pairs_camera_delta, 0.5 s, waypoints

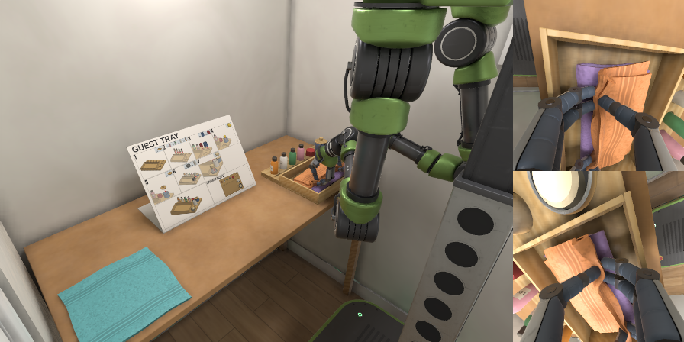R 352 -20 1288, -14 77 62, 44 61 -66, 0, tips 0 -6 141, 12 12 144, -12 11 145. L 240 34 1198, -14 77 62, -68 -53 51, 2, tips 0 8 142, 12 -12 146, -12 -11 145. Base. Camera 677, -2 -87 -50

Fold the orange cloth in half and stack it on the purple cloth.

R: position x=-6 y=-30 z=-10 rotation rx=-1.4 ry=+0.8 rz=-1.4 thumb thumb_x=+0 thumb_y=+16 thumb_z=-9 index index_x=+0 index_y=-15 index_z=-7 middle middle_x=+0 middle_y=-17 middle_z=-8 | L: position x=-10 y=-32 z=-7 rotation rx=-1.2 ry=+0.8 rz=-1.3 grip=-2 thumb thumb_x=+0 thumb_y=-18 thumb_z=-9 index index_x=+0 index_y=+18 index_z=-8 middle middle_x=+0 middle_y=+17 middle_z=-8 | base forward=+0 left=+0 turn_left=+0.0
